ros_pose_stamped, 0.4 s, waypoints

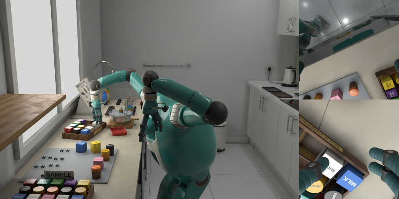R 368 -418 114, -1 -1 -100, -15 99 -1, 57, tips 0 -38 146, 12 36 147, -12 36 147. L 267 359 272, -1 0 -100, 76 65 0, 126, tips 0 75 145, 12 -74 147, -12 -74 147. Base. Camera 697 1594 722, -32 -92 -23, -95 33 0
right_pose: {position: {x: 0.3679, y: -0.4177, z: 0.1141}, orientation: {x: 0.075, y: -0.997, z: 0.004, w: 0.005}}
right_gripper: {position: 0.0566}
right_thumb: {thumb_x: 0.0000, thumb_y: -0.0376, thumb_z: 0.1456}
right_index: {index_x: 0.0115, index_y: 0.0361, index_z: 0.1467}
right_middle: {middle_x: -0.0115, middle_y: 0.0362, middle_z: 0.1466}
left_pose: {position: {x: 0.2671, y: 0.3594, z: 0.2722}, orientation: {x: -0.417, y: -0.909, z: 0.001, w: 0.003}}
left_gripper: {position: 0.1261}
left_thumb: {thumb_x: 0.0000, thumb_y: 0.0751, thumb_z: 0.1454}
left_index: {index_x: 0.0115, index_y: -0.0740, index_z: 0.1466}
left_middle: {middle_x: -0.0115, middle_y: -0.0740, middle_z: 0.1466}
base: {forward: 0.0000, left: 0.0000, turn_left: 0.000}

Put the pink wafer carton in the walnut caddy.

right_pose: {position: {x: 0.3879, y: -0.2992, z: 0.1127}, orientation: {x: 0.386, y: -0.923, z: 0.000, w: 0.004}}
right_gripper: {position: 0.0572}
right_thumb: {thumb_x: 0.0000, thumb_y: -0.0378, thumb_z: 0.1456}
right_index: {index_x: 0.0115, index_y: 0.0361, index_z: 0.1468}
right_middle: {middle_x: -0.0115, middle_y: 0.0369, middle_z: 0.1467}
left_pose: {position: {x: 0.2671, y: 0.3596, z: 0.2725}, orientation: {x: -0.417, y: -0.909, z: 0.001, w: 0.003}}
base: {forward: 0.0001, left: 0.0000, turn_left: 0.000}
